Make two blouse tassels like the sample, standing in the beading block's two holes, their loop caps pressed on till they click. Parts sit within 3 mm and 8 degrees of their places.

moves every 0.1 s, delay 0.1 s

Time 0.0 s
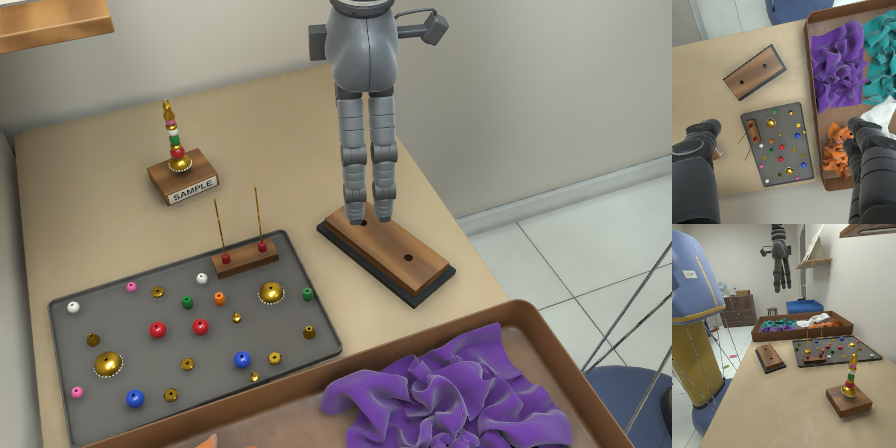C549 R506628386500600500514500401152t500408677i515590678m485590678e542509484

R501499499
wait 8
R501499500t500501500i500499500m500499500
R496504503t500509500i500491500m500491500
R491509507500499500500t500512500i500488500m500488500
R487512510t500511500i500489500m500489500
R485513511500499501500t500509499i500490499m500490499
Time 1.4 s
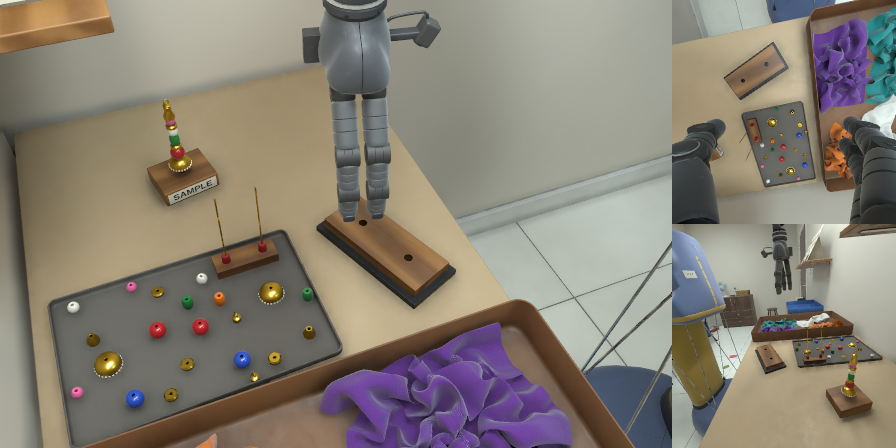C549 R503630388501600500514500401143t500416677i515582679m485582679e541511485

R485513512500499501500t500507500i500489500m500489500
R486513512t500506500i500489500m500489500
R486513511500499500500t500506500i500489500m500489500
R485513511t500507500i500489500m500489500e496509503
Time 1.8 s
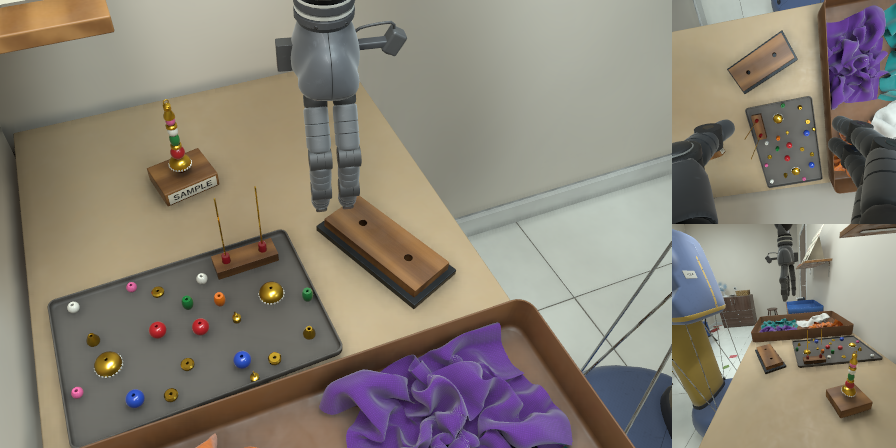C549 R495637394501600500516500401118t500427677i515567678m485567678e539517488

R485514512500499501500t500507500i500489500m500489500
R486513512t500508500i500489500m500489500
R485513511500499501500t500508500i500489500m500489500
R485513511t500509499i500488496m500488496
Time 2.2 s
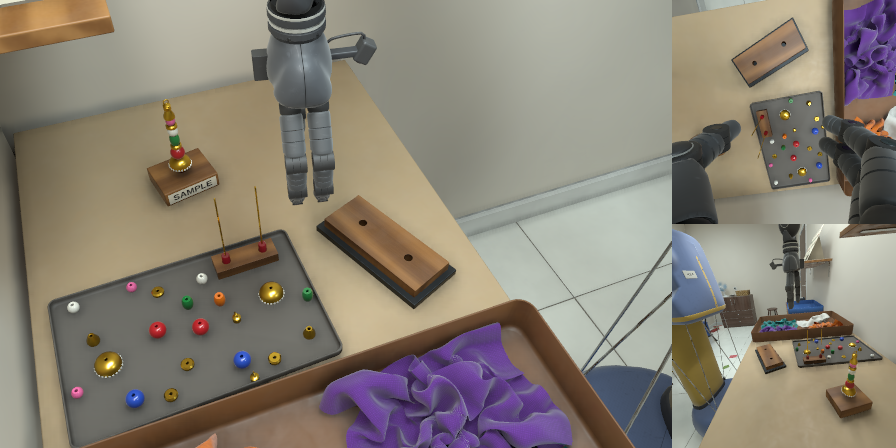C549 R489643399501600500517500401099t500434677i515556678m485556678e538519490

R486514512500499501500t500509499i500488491m500488491
R485513512500499501500t500509500i500488486m500488486
R485513512501499500500t500509500i500488485m500488485e495509500
R485513511501499500500t500512493i500489490m500489490e495509499
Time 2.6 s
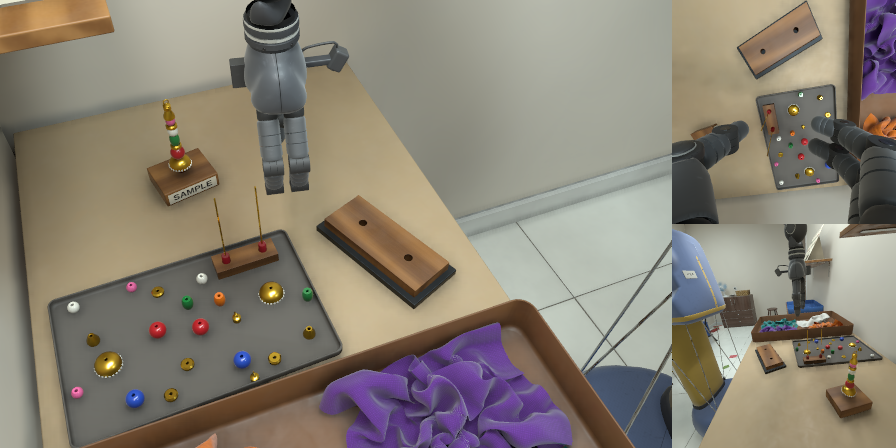C549 R482650404500600500519500402072t500445676i515540670m485540670e536524492

R486513510500499501500t500512489i500490495m500490495
R486513511500499501500t500512485i500490499m500490499e494519507
R487513511500499501500t500512488i500488500m500488500e493525510
R489515509500499501500t500509492i500495500m500495500e493522506
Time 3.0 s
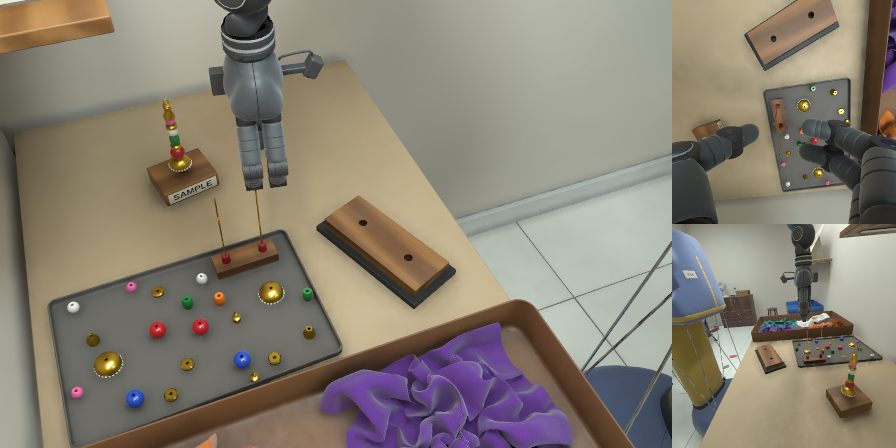C549 R474656410500600500520500402044t500460666i515527660m485527660e534529492

R493514505t500507497i500495500m500495500
R497511502t500505499i500497500m500497500
R500506500t500505500
R502501499500499500500t500508500i500498500m500498500
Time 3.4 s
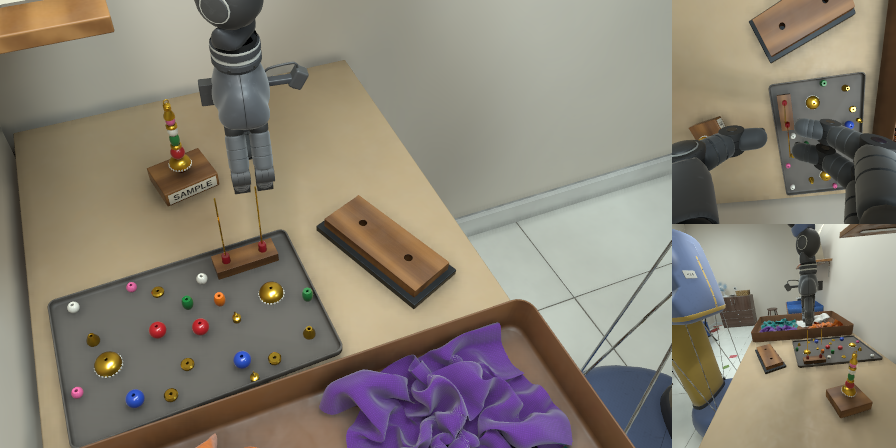C549 R470663413500600500521500402027t500470658i515520660m485520660e532535494

hold
Rt500505500
Rt500504500
Rt500501499i500498499m500498499
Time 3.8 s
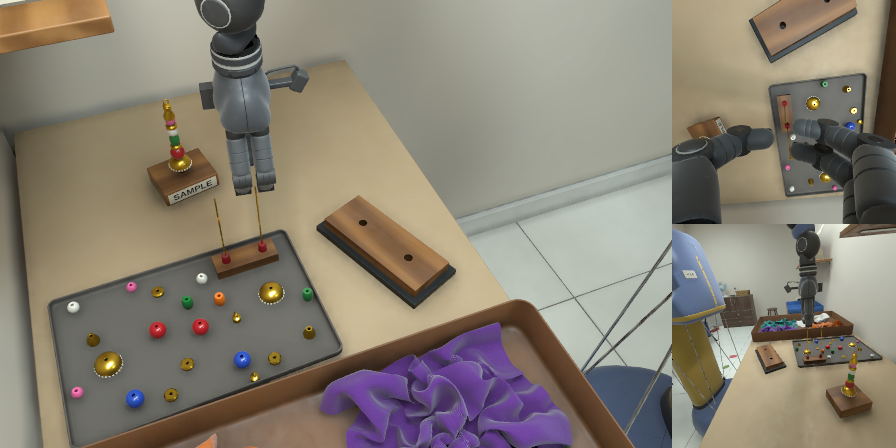C549 R471664413500600500522500402017t500478659i515518660m485518660e532536494

Rt500502500i500499500m500499500
R502497498t500502499i500498499m500498499
Rt500502500i500501500m500501500
hold
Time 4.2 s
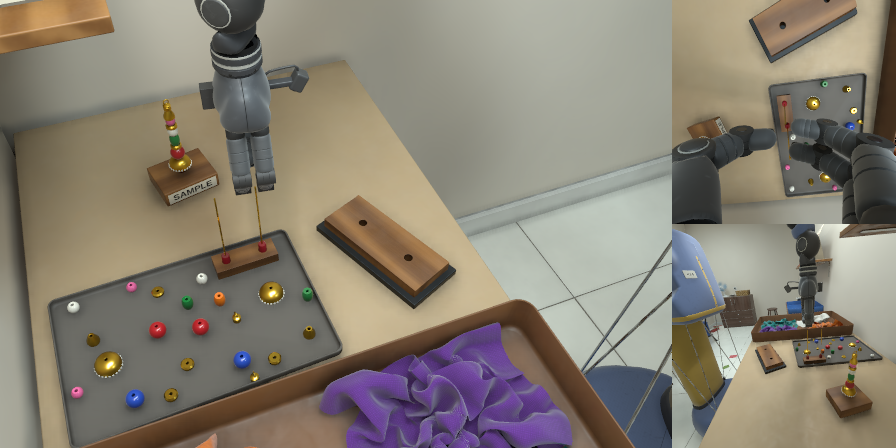C549 R471664413500600500522500402014t500480658i515517660m485517660e532536494

Rt500500501
hold
R500502499
R499508498
R498515498
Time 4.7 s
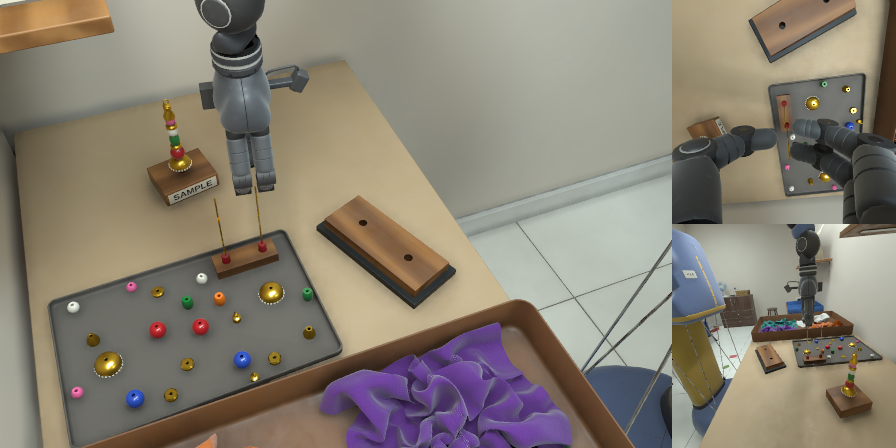C549 R471664412500600500522500402014t500481659i515518660m485518660e532536494

R499521498
R500525499
R500527499e493517496
R501527499e493516495
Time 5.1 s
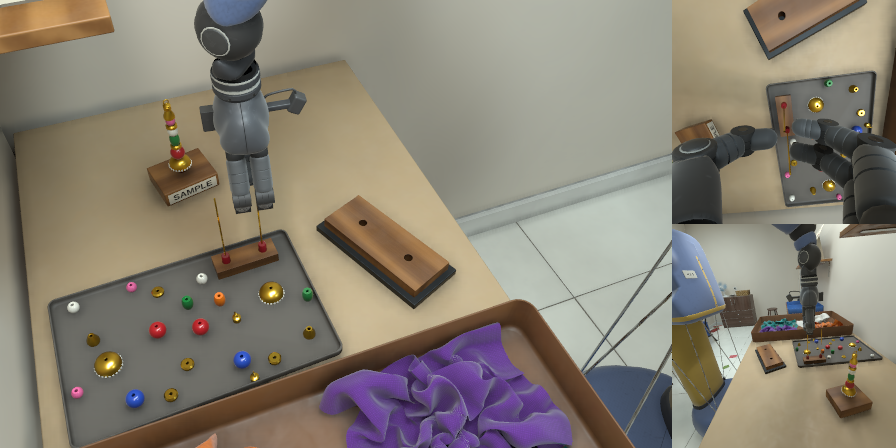C549 R470675412500600500522500402015t500481659i515518660m485518660e528544492

R501526499
R501525499
R502521499e494528503
R501513499e496527506
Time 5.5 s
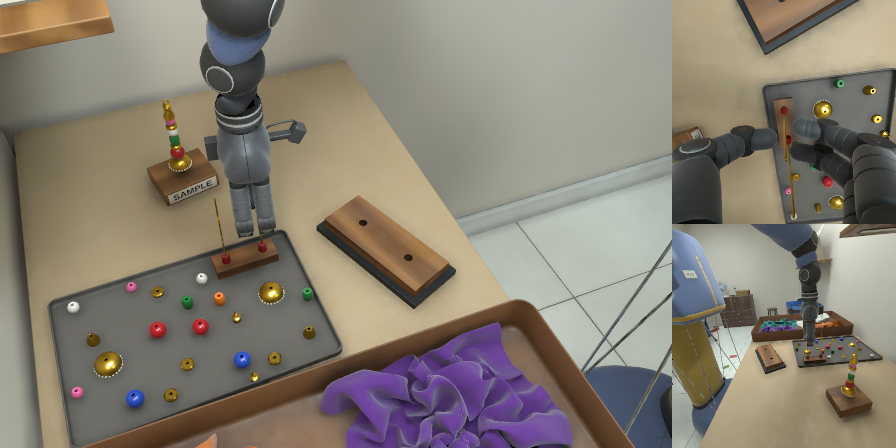C549 R470686412501600500522500402015t500481659i515518660m485518660e526549491

R501505500
hold
hold
R502498499
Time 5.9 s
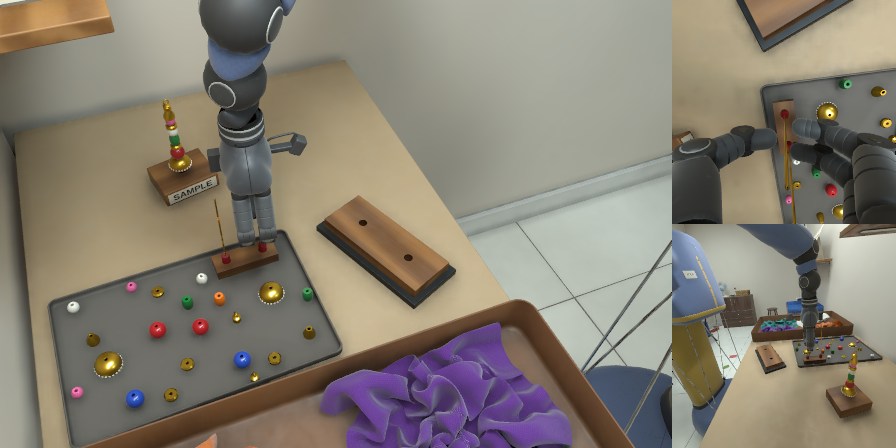C549 R470690412500600500522500403015t500481659i515518660m485518660e525555493

Rt500505500i500495500m500495500
hold
Rt500505500
Rt500504500i500495500m500495500
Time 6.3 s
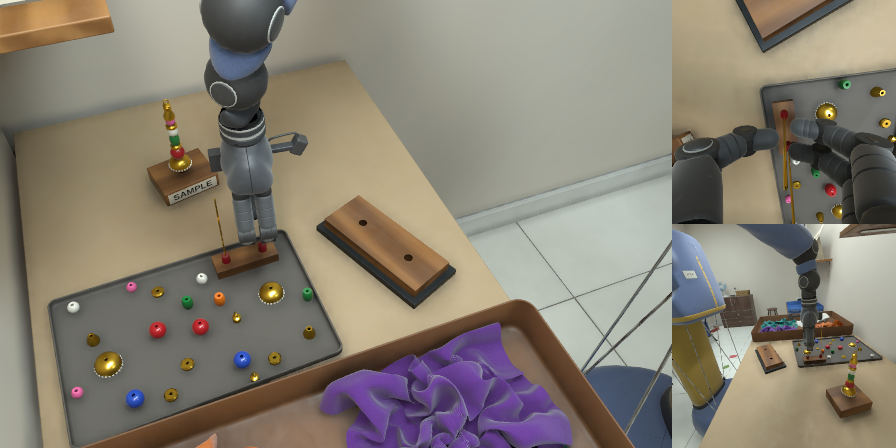C549 R470690412500600500522500403008t500484659i515515660m485515660e525555493

Rt500503500i500495500m500495500
Rt500504500i500495500m500495500
Rt500504500i500496500m500496500
Rt500500499i500499500m500499500
